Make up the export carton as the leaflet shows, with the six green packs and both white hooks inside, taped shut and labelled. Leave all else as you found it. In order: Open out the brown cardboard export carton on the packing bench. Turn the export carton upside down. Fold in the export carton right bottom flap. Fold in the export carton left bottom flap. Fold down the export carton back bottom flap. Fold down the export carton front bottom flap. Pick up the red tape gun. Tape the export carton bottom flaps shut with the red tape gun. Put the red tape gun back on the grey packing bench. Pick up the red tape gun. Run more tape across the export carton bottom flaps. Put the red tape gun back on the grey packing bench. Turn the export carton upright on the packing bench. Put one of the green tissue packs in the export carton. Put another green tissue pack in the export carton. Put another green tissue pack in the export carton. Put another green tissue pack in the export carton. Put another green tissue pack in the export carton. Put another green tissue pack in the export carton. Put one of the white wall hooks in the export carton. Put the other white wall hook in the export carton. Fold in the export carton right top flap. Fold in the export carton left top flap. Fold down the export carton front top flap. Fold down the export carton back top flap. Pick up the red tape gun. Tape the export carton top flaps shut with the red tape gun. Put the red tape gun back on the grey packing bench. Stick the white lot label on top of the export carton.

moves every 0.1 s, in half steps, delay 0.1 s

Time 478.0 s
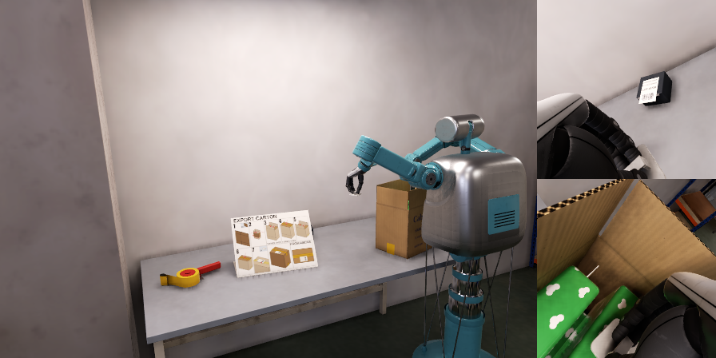C513 R699646735481597487581523554016t515531624i520559625m504566625e751563734 L605623699503600497571496430007t515465624i521442625m504443625e594557617

R500522500
R500514500
hold
hold
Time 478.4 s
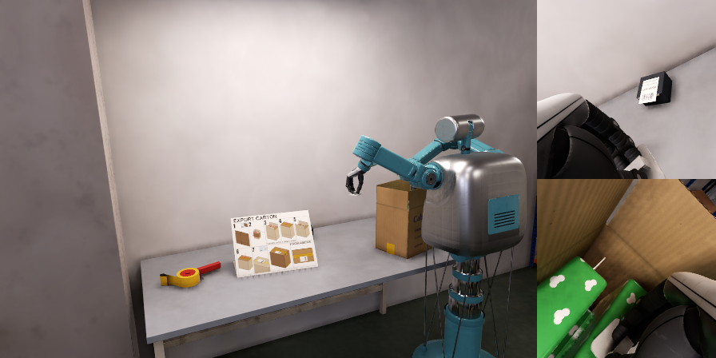C513 R699651735481597488581523554016t515531624i520559625m504566625e750566735 L605623699503600497571496430007t515465624i521442625m504443625e594557617

hold
Rt499504499m500496499
Rt500499500m500499500
Ri500501500m500501500
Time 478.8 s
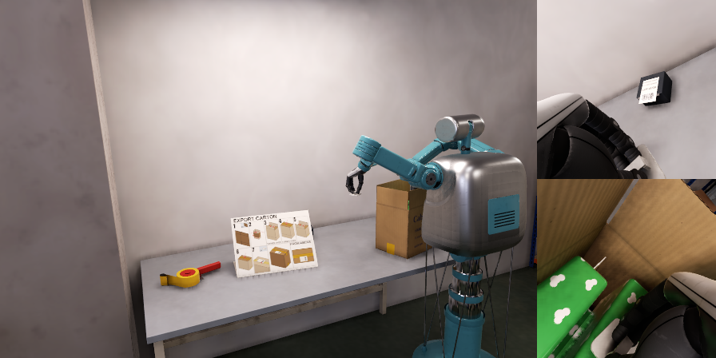C513 R699651735481597488581523554017t515531624i520559625m504566625e750566735 L605623699503600497571496430007t515465624i521442625m504443625e594557617

Rt500499500i500502500m500502500
Rt500498500i500503500m500502500
Rt500497500i500504500m500503500
Rt500493500i500510501m500507500
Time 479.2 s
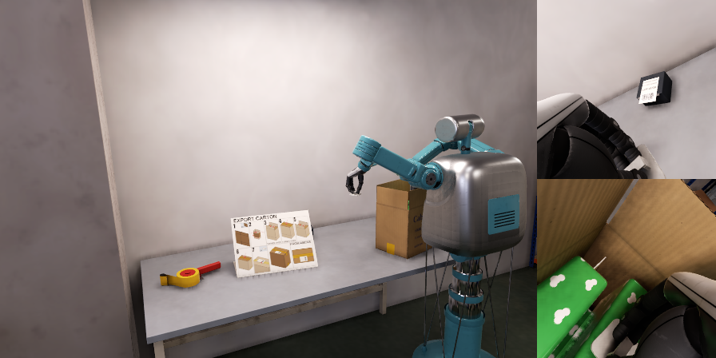C513 R699651735481597488581523554021t515528624i521562625m504568625e750566735 L605623699503600497571496430007t515465624i521442625m504443625e594557617

Rm500505500
Rm501501500
hold
Ri501501500
Lt502490497
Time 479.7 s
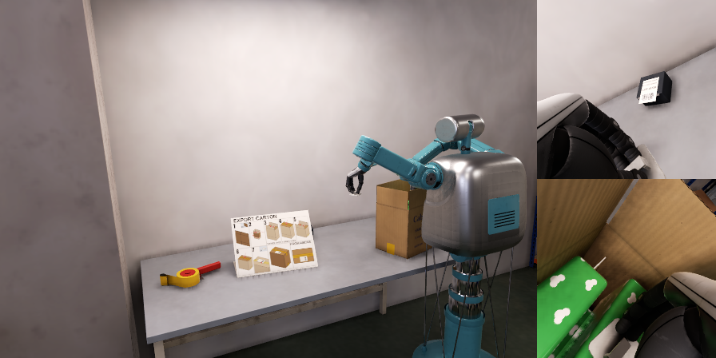C513 R699651735481597488581523554034t515522624i521571626m504572625e750566735 L605623699503600497571496430007t515465624i521442625m504443625e594557617

Ri500501500
hold
hold
R500492500t500499500
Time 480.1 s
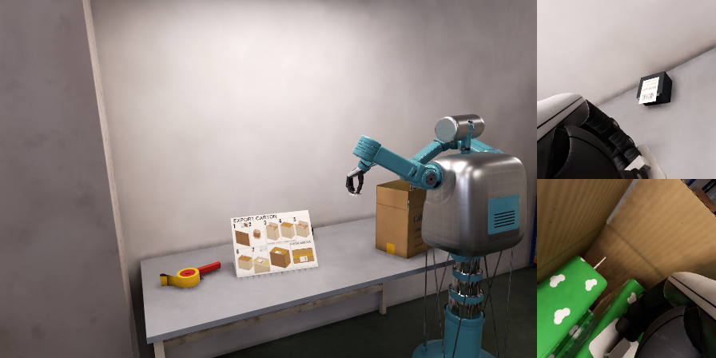C513 R699651735481597488581523554035t515522624i521572626m504572625e750566735 L605623699503600497571496430007t516465624i521442625m504443625e594557617

R500480500
R500462500e507474490
R500446500
R500430500
